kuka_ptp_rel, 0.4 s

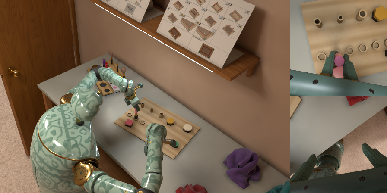R joints 136 54 -91 118 -108 129 -159, 417 -232 199, 0 0 -100, 0 -100 0, 110. L joints 105 55 -73 127 123 -124 -58, 494 235 107, 34 6 -94, 17 -99 0, 20. Torso joints 205. Base. Camera 25 -1054 1413, 28 70 -66, 94 -33 5

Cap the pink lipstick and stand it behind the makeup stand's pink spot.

L: PTP_REL {A1 -5.84, A2 0.93, A3 0.07, A4 1.42, A5 -7.07, A6 3.19, A7 -1.84}
L: GRIP(0.0)
